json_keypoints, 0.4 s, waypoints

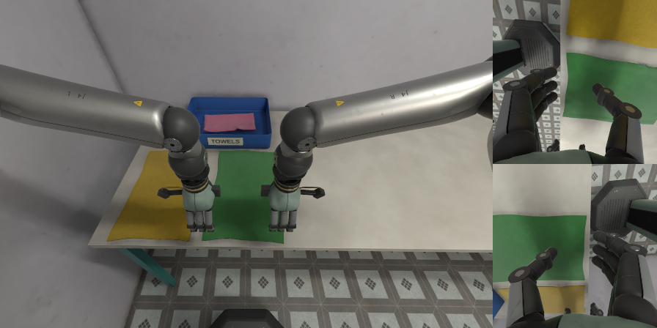R 413 -94 138, 0 1 -100, -100 0 0, 56, tips 0 -37 145, 23 36 147, 0 36 147, -23 36 147. L 413 117 138, 0 0 -100, 100 0 0, 55, tips 0 37 145, 23 -36 147, 0 -36 147, -23 -36 146. Base. Head 0 48. Camera 133 0 666, 67 0 -74, 0 -100 0
{"right": {"points": [413.6, -94.2, 257.8, 450.9, -93.6, 137.7, 375.2, -93.5, 138.0], "thumb": [0.0, -37.4, 145.3], "index": [23.0, 36.2, 146.8], "middle": [0.0, 36.0, 146.8], "ring": [-23.0, 35.6, 146.8]}, "left": {"points": [413.2, 116.6, 258.2, 450.8, 117.1, 138.2, 375.3, 117.1, 138.3], "thumb": [0.0, 37.3, 145.2], "index": [23.0, -35.7, 146.8], "middle": [0.0, -35.8, 146.6], "ring": [-23.0, -36.1, 146.4]}, "base": [0.0, 0.0, 0.000], "head": [-0.002, 0.837]}

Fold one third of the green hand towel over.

{"right": {"points": [398.1, -93.9, 140.7, 441.4, -95.2, 22.5, 365.2, -92.2, 19.2], "thumb": [0.0, -37.2, 145.4], "index": [23.0, 35.3, 146.8], "middle": [0.0, 35.2, 146.8]}, "left": {"points": [409.0, 114.1, 140.5, 452.1, 113.0, 22.3, 376.6, 116.3, 19.0], "thumb": [0.0, 36.5, 145.2], "index": [23.0, -34.9, 146.9], "middle": [0.0, -34.9, 146.7], "ring": [-23.0, -35.2, 146.5]}, "base": [0.1, -0.1, 0.000]}
